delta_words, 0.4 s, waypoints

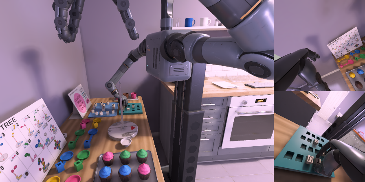R -134 511 1117, 0 100 0, 96 0 -29, 11, tips 17 27 123, 25 63 125, 6 45 63, -14 43 57. L -63 -22 281, 0 100 0, 97 0 23, 96, tips 17 13 122, 29 -106 123, 6 -107 125, -18 -107 121. Base. Camera 549, -1 31 95, 100 3 0

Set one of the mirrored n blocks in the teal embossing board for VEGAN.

R left 4 up 23 open 7t500497500i501506500m500499510r500497509 L right 0 B500500500
